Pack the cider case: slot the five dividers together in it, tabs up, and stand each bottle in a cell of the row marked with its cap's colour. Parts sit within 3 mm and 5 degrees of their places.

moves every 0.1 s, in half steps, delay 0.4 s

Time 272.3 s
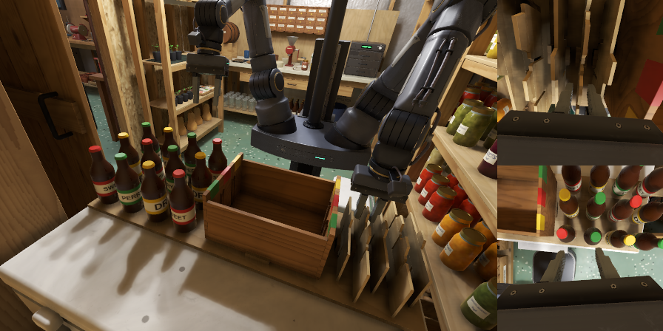C532 R470554419494596471402500519049e499473506 L576599354500600501407500536024e612487398

hold
hold
hold
hold
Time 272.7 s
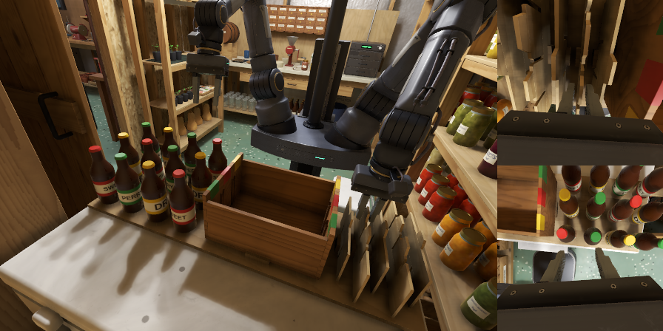C532 R470554419494596471402500519049e499473506 L576599354499600500407499536011e613487398

hold
L501482503
L501460503
L499422502
L499394502500500500500
L499372502
L500364500
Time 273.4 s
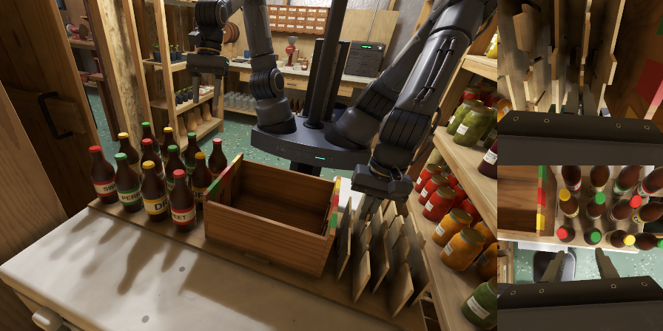C532 R470554419494596471402500519049e499473506 L576598354499600500407499536005e613486398

L490376501500502500500
R502498501 L476402502500508500500
L455438502500530500500
L439470502500552500500
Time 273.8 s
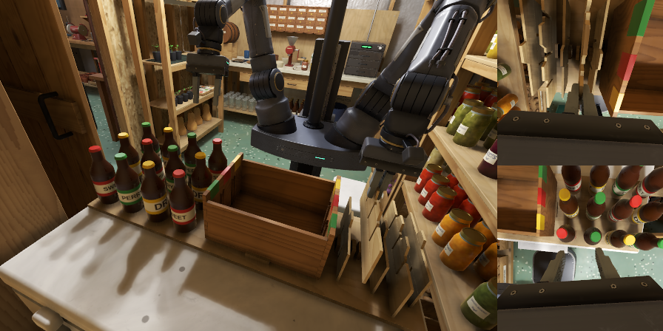C532 R470554419494596471402500519049e499473506 L576579354499600500407499536005e618480407

L430492502500566500500
L430500502498568499500
L434504504498572499500
L436504503500572500500
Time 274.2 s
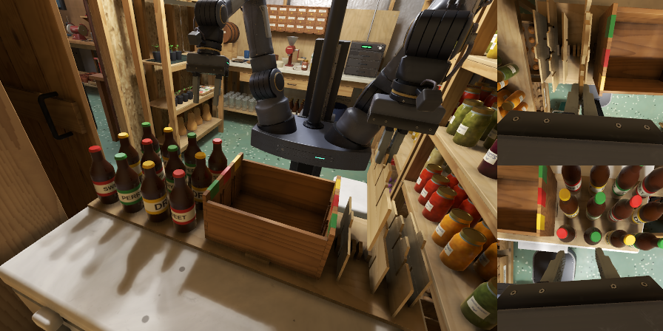C532 R471554419494596471402500519049e499473506 L571558354499600500410499543005e619478412

L436504503499572502500
L437504501499572502500
L436504503499572502500
L432504503500572500500
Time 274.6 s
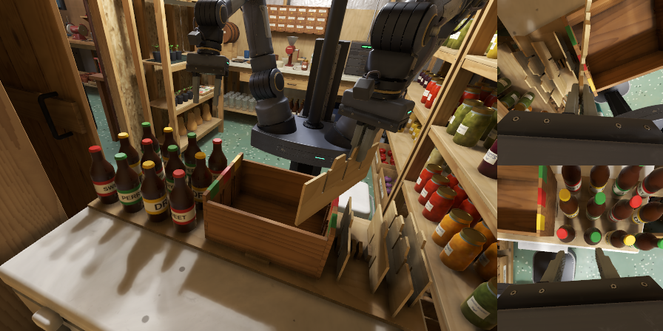C532 R470554419494596471402500519049e499473506 L557558354500600500440500580005e612481406

L430506502500568500500
L430506502499562502500
L443504502499544502500
L459500504499528502500
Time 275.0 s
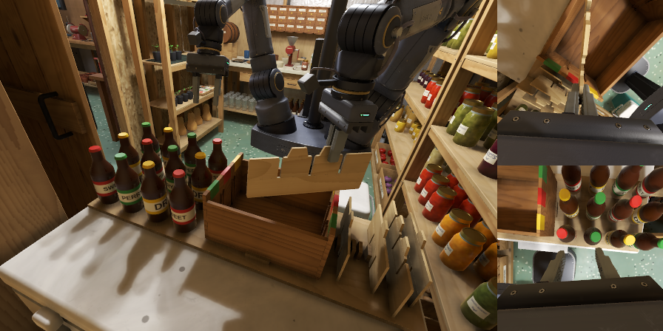C532 R470554419494596471402500519049e499473506 L544559354500600500487500599005e605485400

L478500502500514500500
hold
L502498501499500502500
hold
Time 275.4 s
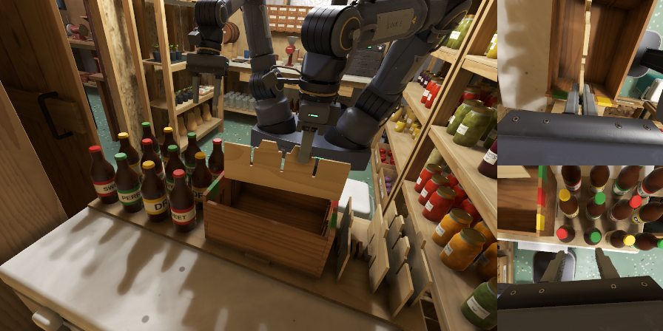C532 R470554419494596471402500519049e499473506 L530560354500600501529499596005e595491396

hold
L503500502500500500500
hold
L503502499
